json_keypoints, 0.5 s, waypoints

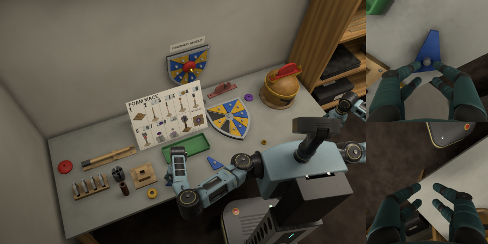R 333 -361 135, 0 0 -100, 34 94 0, 22, tips 19 -19 131, 19 19 131, -19 19 131, -19 -19 131. L 181 511 38, -21 10 -97, -43 -90 0, 22, tips 19 19 131, 19 -19 131, -19 -19 131, -19 19 131. Base. Camera -445 557 1515, 55 -8 -83, -15 -99 0
{"right": {"points": [333.6, -361.0, 254.8, 326.1, -380.9, 134.8, 340.4, -341.7, 134.7], "thumb": [18.6, -19.0, 130.9], "index": [18.6, 18.9, 130.9], "middle": [-18.6, 18.6, 131.1], "ring": [-18.6, -18.7, 131.2]}, "left": {"points": [206.0, 499.7, 155.1, 172.3, 492.7, 38.3, 190.2, 530.2, 38.3], "thumb": [18.6, 18.7, 130.9], "index": [18.6, -19.1, 131.1], "middle": [-18.6, -19.0, 130.8], "ring": [-18.6, 18.9, 130.6]}, "base": [0.0, 0.0, 0.000]}

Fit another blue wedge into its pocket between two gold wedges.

{"right": {"points": [333.4, -361.2, 254.8, 325.8, -381.1, 134.8, 340.2, -341.8, 134.7], "index": [18.6, 18.6, 130.8], "middle": [-18.6, 18.4, 130.6], "ring": [-18.6, -18.2, 130.8]}, "left": {"points": [206.0, 499.1, 149.1, 174.5, 496.2, 32.2, 188.7, 525.7, 32.2], "thumb": [18.6, 14.7, 130.9], "index": [18.6, -14.1, 131.1], "middle": [-18.6, -15.0, 130.8], "ring": [-18.6, 14.9, 130.6]}}
